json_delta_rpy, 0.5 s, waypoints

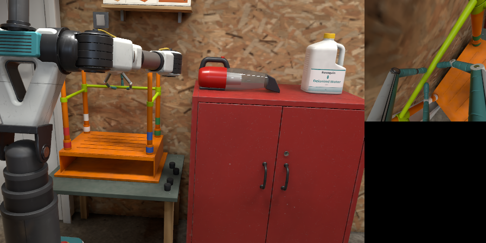R 833 -88 862, 72 0 -69, -69 1 -72, 40, tips 0 0 195, 33 22 187, -33 23 187. Base. Camera -821 -520 1154, 96 6 -28, 7 -100 3

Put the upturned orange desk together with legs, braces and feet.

{"arm": {"position": {"x": -3.3, "y": -0.8, "z": -3.1}, "rotation": {"roll": 0.0, "pitch": 0.0, "yaw": -0.1}, "grip": 0.13, "thumb": {"thumb_x": 0.0, "thumb_y": -21.4, "thumb_z": 0.7}, "index": {"index_x": -22.2, "index_y": -16.2, "index_z": -8.4}, "middle": {"middle_x": 23.0, "middle_y": -17.3, "middle_z": -8.3}}}
